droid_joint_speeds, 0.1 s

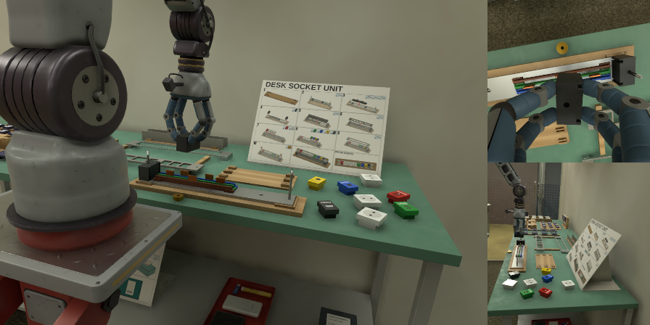R joints 6 7 139 3 36 -90, 620 -24 147, -2 3 -100, 14 99 3, 24, tips 18 -19 146, 18 21 146, -18 20 146, -18 -20 146. Torso joints 392. Base. Camera -65 -368 322, 91 27 -30, 30 -95 4

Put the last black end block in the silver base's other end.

[0.76, 0.14, -0.20, -0.02, 0.06, -0.91, 0.92, 0.000, 0.000, 0.000, 0.000, 0.000, 0.000, 0.000, 0.000, 0.000, 0.000, 0.000, 0.000, 0.000, 0.000, 0.000, 0.00]
